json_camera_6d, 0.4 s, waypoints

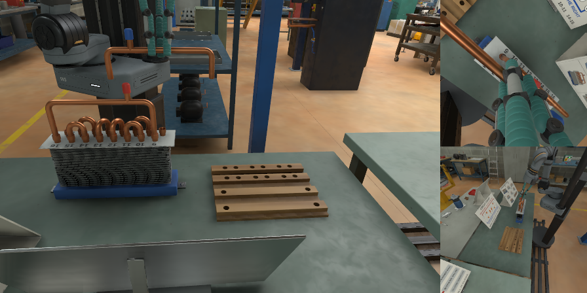R -127 -204 609, 1 98 19, 10 19 -98, 20. Base. Camera 483, 3 -87 -49
{"arm": {"position": [-0.127, -0.204, 0.609], "rotation": [0.995, -0.026, 0.097, 0.100, 0.189, -0.977], "gripper": 0.020}, "base": [0.000, 0.000, 0.000]}

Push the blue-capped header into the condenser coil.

{"arm": {"position": [-0.237, -0.143, 0.660], "rotation": [0.994, -0.016, 0.105, 0.107, 0.161, -0.981], "gripper": 0.012}, "base": [0.000, 0.000, 0.000]}
